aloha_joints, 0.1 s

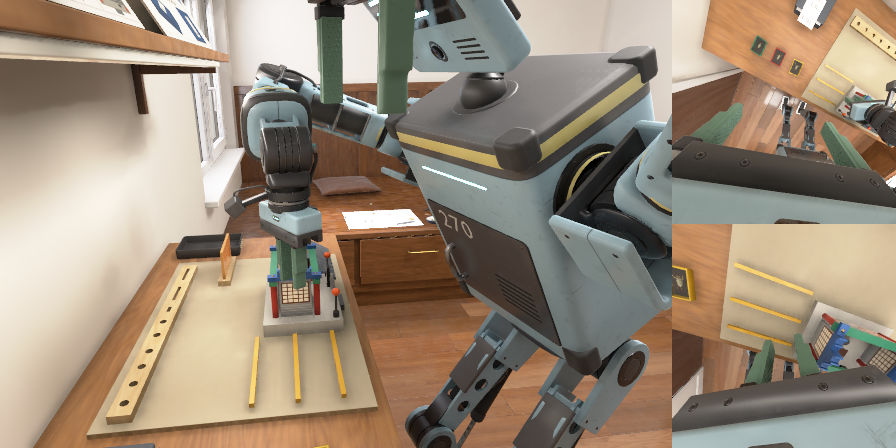R joints 141 22 -107 111 -72 75 66, 429 -53 158, 0 0 -100, 30 -95 0, 29. L joints 166 38 -97 86 -53 115 -126, 438 229 459, 0 0 -100, 0 -100 0, 110. Torso joints 388. Base. Camera 592 573 478, -34 -88 -34, -93 37 -2
[2.895, 0.669, -1.685, 1.502, -0.919, 1.999, -2.200, 1.00, 2.467, 0.376, -1.871, 1.929, -1.265, 1.312, 1.155, 0.26, 0.388, 0.000, 0.000, 0.000]

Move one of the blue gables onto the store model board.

[2.896, 0.668, -1.685, 1.501, -0.919, 1.999, -2.200, 1.00, 2.502, 0.439, -1.880, 1.983, -1.243, 1.320, 1.298, 0.26, 0.388, 0.000, 0.000, 0.000]
